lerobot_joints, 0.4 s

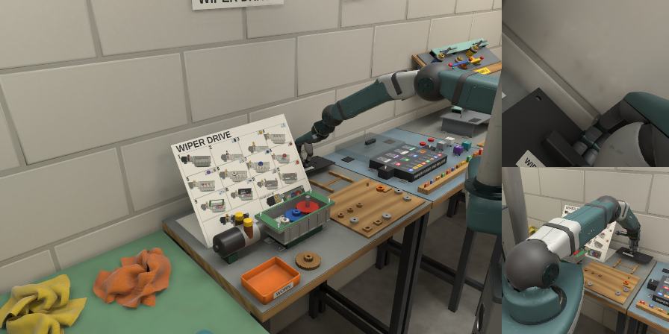R joints -66 75 47 21 1, 361 714 896, -1 1 -100, 42 91 1, 11, tips 15 34 124, 21 59 125, 4 59 126. Torso joints 721. Base. Camera -868 291 1472, 80 43 -41, 45 -89 -4
{"j1.pos": -65.9, "j2.pos": 74.8, "j3.pos": 46.8, "j4.pos": 20.9, "j5.pos": 0.9, "grip.pos": 11, "thumb_x.pos": 15.2, "thumb_y.pos": 33.9, "thumb_z.pos": 124.3, "index_x.pos": 20.9, "index_y.pos": 59.4, "index_z.pos": 125.3, "middle_x.pos": 4.1, "middle_y.pos": 59.5, "middle_z.pos": 125.8, "t1.pos": 720.9, "forward.pos": 0.0, "left.pos": 0.0, "turn_left.pos": 0.0}

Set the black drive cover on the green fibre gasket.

{"j1.pos": -65.9, "j2.pos": 73.4, "j3.pos": 47.8, "j4.pos": 21.3, "j5.pos": 0.9, "grip.pos": 0, "thumb_x.pos": 17.1, "thumb_y.pos": 53.3, "thumb_z.pos": 117.6, "index_x.pos": 20.3, "index_y.pos": 48.0, "index_z.pos": 121.2, "middle_x.pos": 4.4, "middle_y.pos": 52.2, "middle_z.pos": 122.6, "t1.pos": 721.0, "forward.pos": -0.1, "left.pos": 0.0, "turn_left.pos": 0.0}
